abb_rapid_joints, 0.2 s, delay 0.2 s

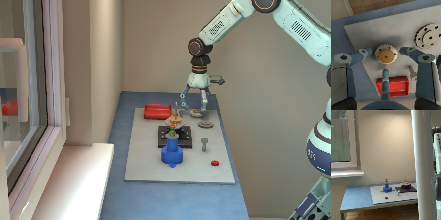R joints 50 39 91 10 45 -87, 327 -428 45, -1 0 -100, 87 50 -1, 71, tips 0 -44 146, 38 22 146, -38 22 146. Torso joints 241. Base. Camera 1174 1484 781, -33 -88 -34, -94 34 3
MoveAbsJ [50.3,39.4,90.6,9.9,44.5,-87.1], vmax, fine, tool0;
g_MoveTo 71.2;
Set_thumb [0.0,-44.0,146.3];
Set_index [37.6,21.7,146.3];
Set_middle [-37.6,21.7,146.4];
Set_torso [240.8];
Set_base [0.0,0.0,0.0];

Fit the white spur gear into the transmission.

MoveAbsJ [50.1,41.1,90.9,10.2,42.5,-87.5], vmax, fine, tool0;
g_MoveTo 52.6;
Set_thumb [0.0,-37.0,146.4];
Set_index [31.2,18.0,146.3];
Set_middle [-31.2,18.0,146.4];
Set_base [-0.1,0.2,0.0];
